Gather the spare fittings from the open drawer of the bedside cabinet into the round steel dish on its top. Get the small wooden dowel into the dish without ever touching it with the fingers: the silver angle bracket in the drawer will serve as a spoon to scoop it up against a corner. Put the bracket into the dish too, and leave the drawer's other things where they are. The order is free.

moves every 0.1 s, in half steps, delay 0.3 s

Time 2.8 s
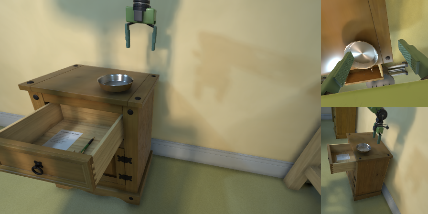C529 R484527432500600499599500483094e452403340

R458540400484500502500
R457544403484500504500
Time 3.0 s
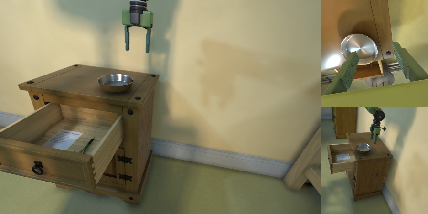C529 R480530424499600494599500483067e451401338

R459548407484500504500
R457552409486500503500
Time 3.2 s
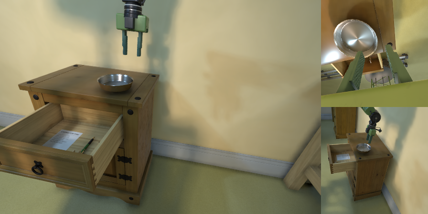C529 R476535414498599488599500483038e449399336

R457558414488500502500
R456562418490500502500
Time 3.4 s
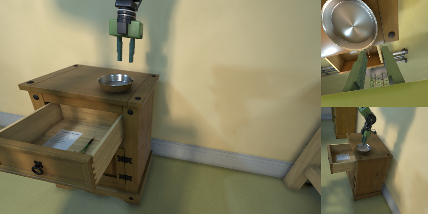C529 R473538406497599484599500483033e448397335

R456570423492500501500
R457572426494500502500
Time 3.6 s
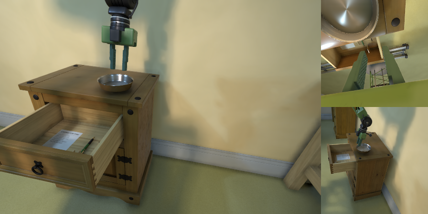C529 R468544395496598479599500483033e447396335

R458574433496500501500
R458576434
